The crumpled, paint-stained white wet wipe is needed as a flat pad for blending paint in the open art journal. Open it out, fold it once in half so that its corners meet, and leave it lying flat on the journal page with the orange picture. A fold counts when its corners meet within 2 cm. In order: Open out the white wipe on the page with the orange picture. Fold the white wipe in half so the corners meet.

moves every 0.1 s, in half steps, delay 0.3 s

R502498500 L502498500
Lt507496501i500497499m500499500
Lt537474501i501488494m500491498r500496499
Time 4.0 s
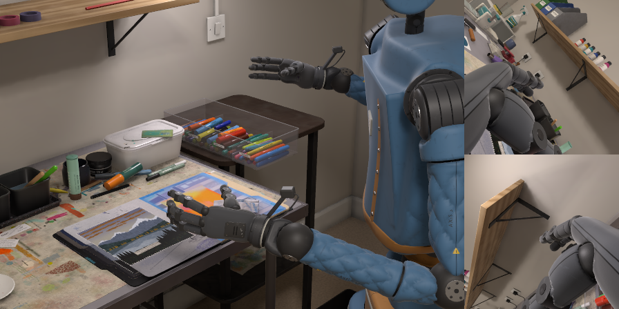C523 R522651746427483434433500574096t517487622i529606624m506607625r482607621e638684724 L481670589449488585585506552096t517513622i529394624m506393625r482393621e599697549

Lt558444488i503473483m500475493r499487495
Lt549420467i504469477m500467487r497473485
Lt510414454i503477481m500471484r497471480
Lt482437464m500483488
Lt481471484m500491491r499491492
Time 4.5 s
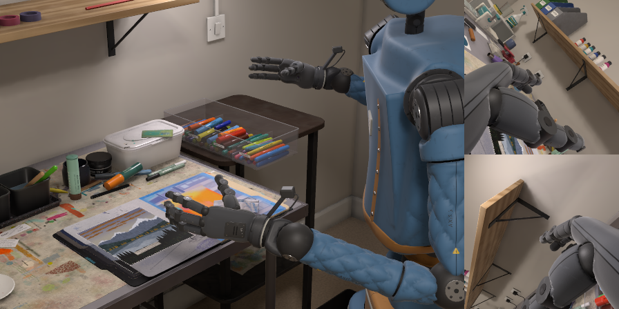C523 R522651746427483434433500574096t517487622i529606624m506607625r482607621e638684724 L481670589449488585585506552089t556488622i530383618m506381622r481388619e599697549

Li500498498m500498497
Lt497508507i498520515m500523515r501511509
Lt491521513i494554526m500571517r505553521
Lt480534511i492576519m500596483r508591497
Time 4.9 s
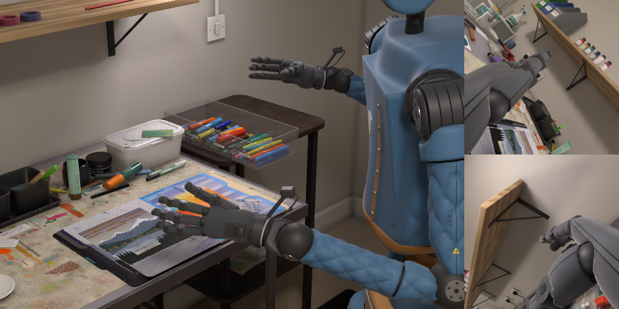C523 R522651746427483434433500574096t517487622i529606624m506607625r482607621e638684724 L481670589449488585585506552028t565401576i533363603m506351606r478359600e599697549

Lt468542500i494562505m500574454r507583458
Lt472534494m500531457r503544450
Lt482522493m500506480
Lt491509494i500503499m500501494r500501491
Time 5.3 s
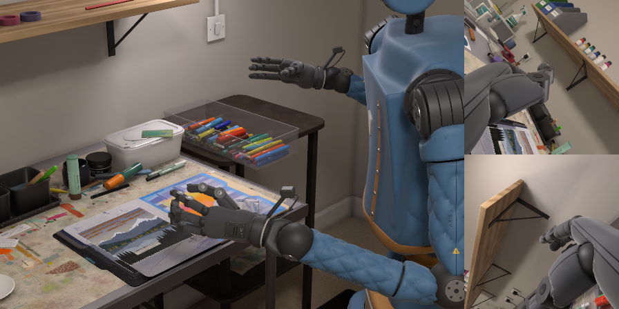C523 R522651746427483434433500574096t517487622i529606624m506607625r482607621e638684724 L481670589449488585585506552000t554420588i527414628m506425619r484416619e599697549

Lt490504496r500500496
Rt507504501i500503499m500501500 Lt490503494i500496501
Rt537526501i501512494m500509498r500504499 Lt490503496
Rt558556488i503527483m500525493r499513495 Lt491503494i501494502
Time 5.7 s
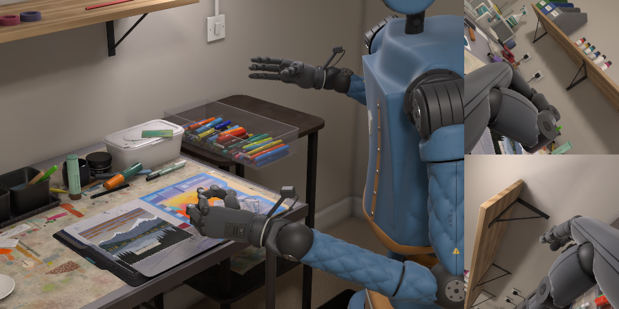C523 R522651746427483434433500574096t517487622i529606624m506607625r482607621e638684724 L481670589449488585585506552000t534453586i523459621m506456576r487460569e599697549

Rt549581467i504531477m500533487r497527485 Lt491504496i501490505
Rt510586454i503523481m500529484r497530480 Lt491504494
Rt482563464m500520484 Lt491505496
Rt481529484m500509491 Lt492503495i501490504
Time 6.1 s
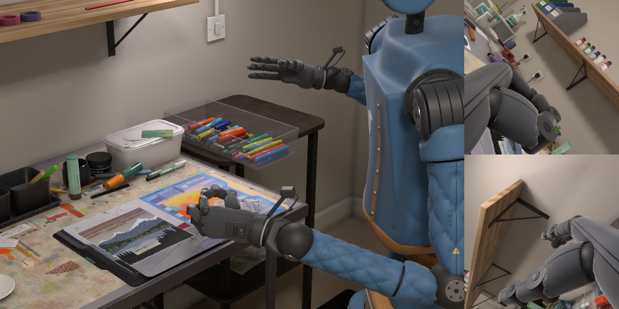C523 R522651746427483434433500574089t555512622i530617618m506619622r482612619e638684724 L481670589449488585585506552000t534454586i522467617m506456575r487460566e599697549

Rt489508497i500502498m500502498 Li500495502
Rt497492508i498480515m500479515r501491507 Lt498499498i500498501
Rt491478513i494446526m500426517r505446520
Rt481465511i492424519m500401482r508409497 Lt499499499
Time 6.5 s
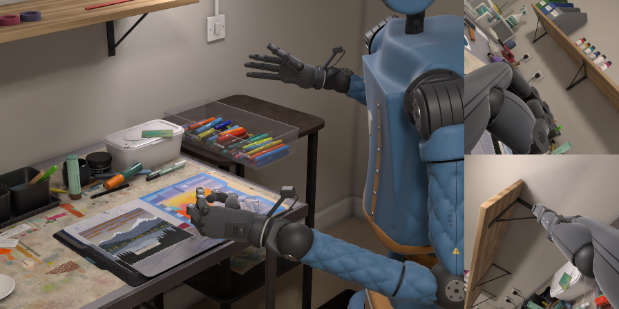C523 R522651746427483434433500574030t568597577i533637603m506649605r478641601e638684724 L481670589449488585585506552000t527458582i523456622m506456575r487460566e599697549

Rt468457500i494438505m500426458r507418462 Lt499499499i500499500
Rt471465493m500470458r503456450 Li500499500
Rt483481494m500494481 Lt500499499i500499501
Rt491492495i500497499m500498493 Lt500499499
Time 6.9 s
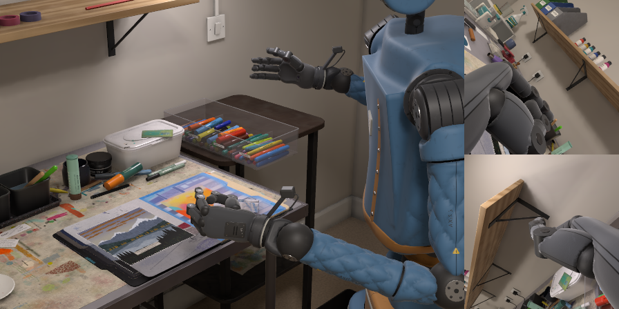C523 R522651746427483434433500574000t554580588i527586628m506574618r484584618e638684724 L481670589449488585585506552000t524458581i523454623m506456575r487460566e599697549

Rt491495497i500503501r500500496
Rt491497495i500504501
R500494498496500502500t492497496i501508503m500500499 Lt500499500
R498492496492500504500t492497495i501508503
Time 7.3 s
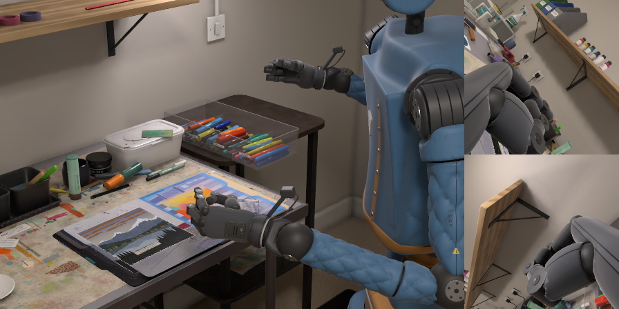C523 R522651746427483434433500574000t535548587i523542622m506544576r487540569e638684724 L481670589449488585585506552000t524457581i524452624m506456575r487460566e599697549

R494488496486498504500t492496496i501508503
R490484496480496506500i500506502 Li500501500
R488482496474496508500t497499497i500502501
R486480494468496508500t497500498i500501501
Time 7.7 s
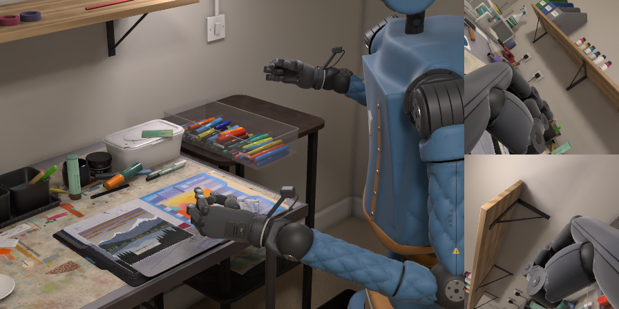C523 R522651746427480434433501574000t534545586i523541621m506544575r487540567e638685724 L481670589449488585585506552000t524456581i524453624m506456575r487460566e599697549

R484476492462494508500
R482476492456492510500i500499500
R480476494452492512500
R478474494446490512500t499501500
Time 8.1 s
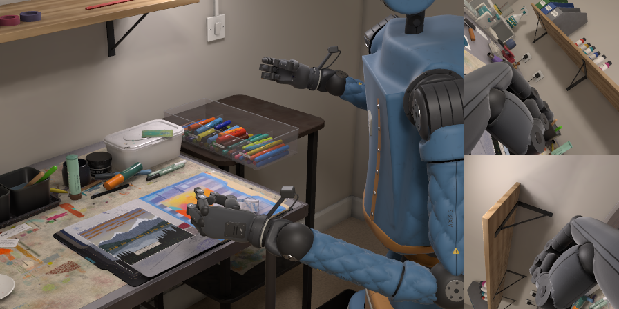C523 R519647745430466437431510571000t526543581i523546623m506544575r487540567e635686724 L481670589449488585585506552000t524456581i524452624m506456575r487460566e599697549

R476474494442486512500i500501500
R476476494438484512500i500501501
R474478494432482512500i500500501
R472482492428480514500i500501501
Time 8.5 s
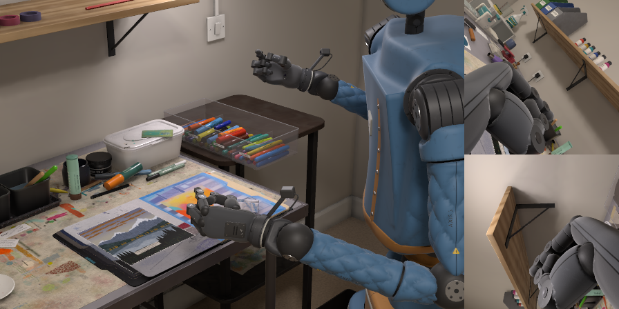C523 R515642744437441449425527560000t524543581i523546623m506544575r487540567e630689725 L481670589449488585585506552000t524456581i524452624m506456575r487460566e599697549

R472486490426478512500
R470492488424476512500i500499500
R468496486420472512500e458512504
R464502482418470510500
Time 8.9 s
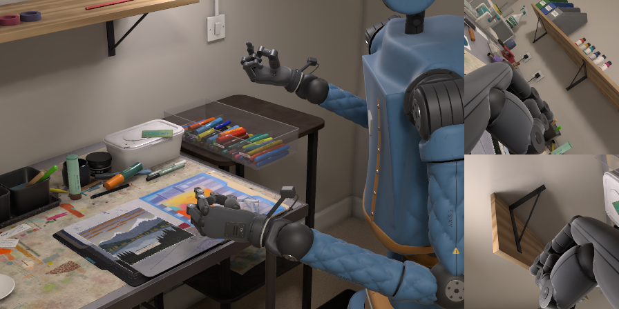C523 R509636744449417478415543531000t523544581i524547624m506544575r487540567e623691727 L481670589449488585585506552000t524456581i524453624m506456575r487460566e599697549

R464508474416468510500e458506514
R462514468416468508500e458506512
R462518462414466506500e456504512
R464522454414466504500e456504512
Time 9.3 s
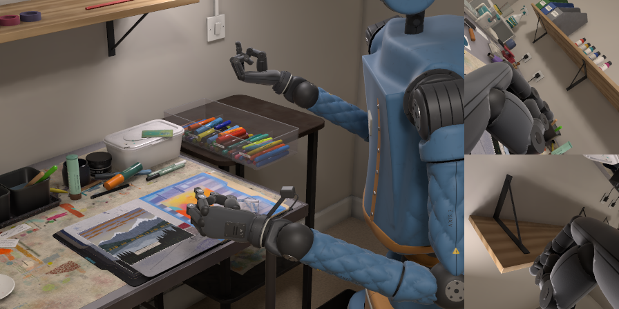C523 R500635742458414528410539482000t523544581i524547624m506544575r487540567e614694727 L481670589449488585585506552000t524456581i524453624m506456575r487460566e599697549

R466526446414466502500e456502512
R468528438416468502500e454500510
R470532432418470500500e454500510
R474534428418470496500e456498510
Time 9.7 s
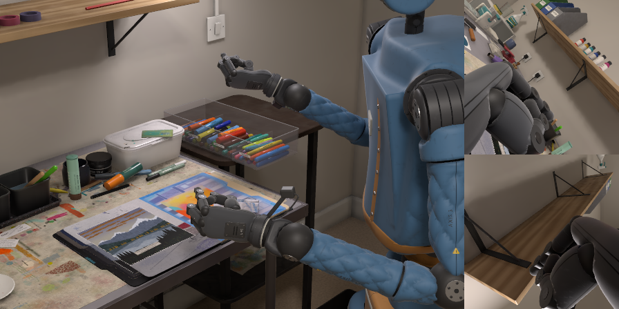C523 R492640737451438562416513447000t523544581i524547624m506544575r487540567e604696728 L481670589449488585585506552000t524456581i524453624m506456575r487460566e599697549

R482534424420472494500e456496510
R488532422422476492500e456496510
R494534420426478488500e456494508
R500534420428482486500e460492508
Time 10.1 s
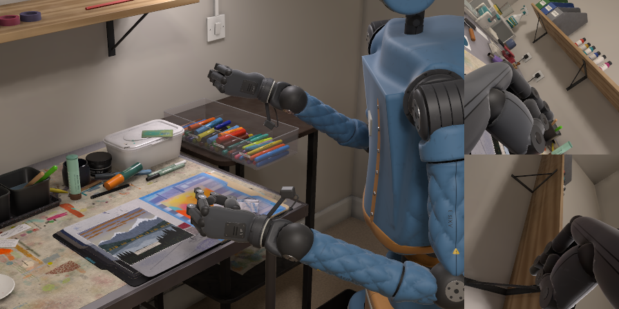C523 R484649723435484574431472433000t523544581i523547624m506544575r487540567e595696730 L481670589449488585585506552000t524456581i524453624m506456575r487460566e600697549

R506532422432484486500e460492508
R510532426436488484500e462492508
R516532432440492482500e464492506
R520530438446494482500e466490506
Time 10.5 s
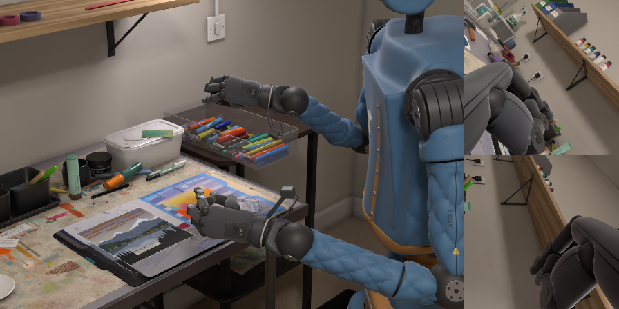C523 R482660702423534554438438451000t523544581i523547624m506544575r487540567e586695731 L481670589449488585585506552000t524456581i524453624m506456575r487460566e600697549

R522530442450496480500e468490508
R524528450454500480500e468490506
R526528456458502482500e472490506
R526526462464504482500e474490506
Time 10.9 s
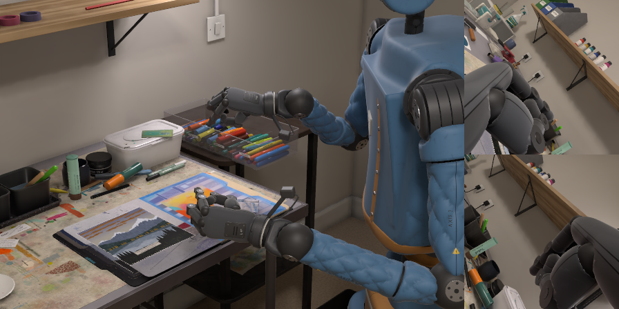C523 R485669686427563527432430478000t523544581i523547624m506544575r487540567e579694732 L481670589449488585585506552000t524456581i524453624m506456575r487460566e600697549

R526522468468506482500e474490504 L502496500
R526522474472506484500e478492504
R524520478476506486500e480492504
R522516482478506488500e482492504
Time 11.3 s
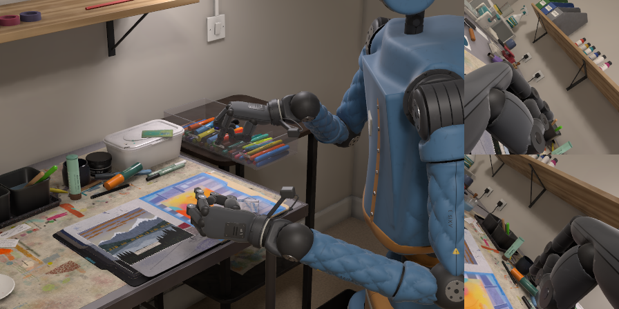C523 R490676675437578505422437501000t523544581i523547624m506544575r487540567e573691734 L481670589449488585585506552000t524456581i524453624m506456575r487460566e600697549

R520514488482508488500e484492502
R518514490486506490500e486494502
R514510492490506492500e488494502
R512508496492506494500e490496500
